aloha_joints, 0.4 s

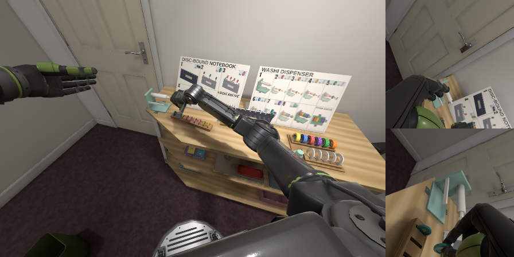R joints 62 20 -55 72 36 -54 -9, 692 -92 95, 43 -21 -88, 67 72 16, 0, tips 13 40 124, 16 54 125, 7 44 64, -10 41 57, -21 41 52. L joints 58 52 -22 120 65 -71 120, 522 173 389, 39 -90 -20, -83 -43 35, 96, tips 15 12 123, 21 -106 124, 4 -106 125, -13 -107 122, -28 -104 102. Torso joints 356. Base. Camera 101 -17 545, 66 -17 -73, -24 -97 0
[1.020, 0.904, -0.392, 2.086, 1.137, -1.242, 2.090, 1.00, 0.015, 0.012, 0.123, 0.021, -0.106, 0.124, 0.004, -0.106, 0.125, -0.013, -0.107, 0.122, -0.028, -0.104, 0.102, 1.082, 0.346, -0.955, 1.265, 0.631, -0.942, -0.163, 0.00, 0.013, 0.040, 0.124, 0.016, 0.054, 0.125, 0.007, 0.044, 0.064, -0.010, 0.041, 0.057, -0.021, 0.041, 0.052, 0.356, 0.000, 0.000, 0.000]

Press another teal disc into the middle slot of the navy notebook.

[1.020, 0.904, -0.392, 2.085, 1.138, -1.242, 2.090, 1.00, 0.015, 0.012, 0.123, 0.021, -0.106, 0.124, 0.004, -0.106, 0.125, -0.013, -0.107, 0.122, -0.028, -0.104, 0.102, 1.074, 0.591, -0.863, 1.469, 0.886, -1.039, -0.291, 0.00, 0.020, 0.065, 0.113, 0.021, 0.029, 0.113, 0.007, 0.045, 0.063, -0.010, 0.043, 0.056, -0.022, 0.042, 0.051, 0.356, 0.000, 0.000, 0.000]
